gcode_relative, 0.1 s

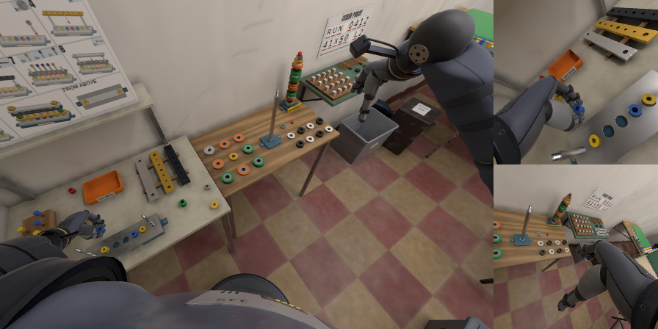R 600 -197 1188, 0 0 -100, 100 0 0, 96, tips 15 -12 123, 21 106 124, 4 106 125, -13 107 122, -28 104 102. L 231 528 859, 5 -7 -100, -85 -53 0, 12, tips 15 -32 124, 23 -60 126, 6 -60 125, -10 -42 56, -22 -42 51. Base. Camera 121 13 1521, 57 10 -82, 18 -98 0

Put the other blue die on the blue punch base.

T2 G91 G1 X-8.4 Y-13.2 Z-3.7 A-0.1 B0.1 C-2.1 S0.0
